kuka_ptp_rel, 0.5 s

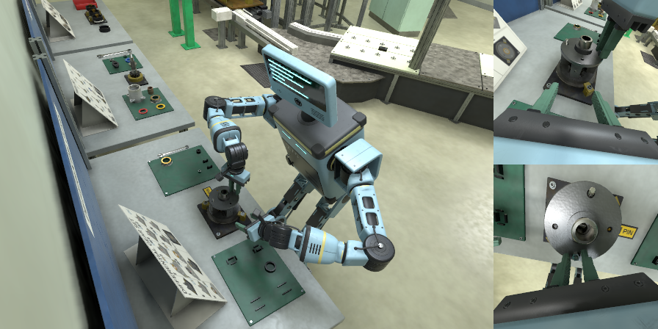R joints 124 13 -90 98 -82 90 59, 448 4 132, 1 0 -100, 43 -90 0, 21. L joints 99 64 -80 112 -53 44 -55, 483 155 122, 12 -85 -51, -99 -14 0, 64. Torso joints 419. Base. Camera 900 770 1134, -40 -60 -69, -86 51 5

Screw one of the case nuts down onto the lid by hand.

R: PTP_REL {A1 -1.35, A2 0.22, A3 1.88, A4 -0.36, A5 -0.82, A6 1.55, A7 -58.05}
L: PTP_REL {A1 0.20, A2 0.07, A3 0.08, A4 0.11, A5 -0.01, A6 0.08, A7 0.16}
SET_torso({t1 -1.1})
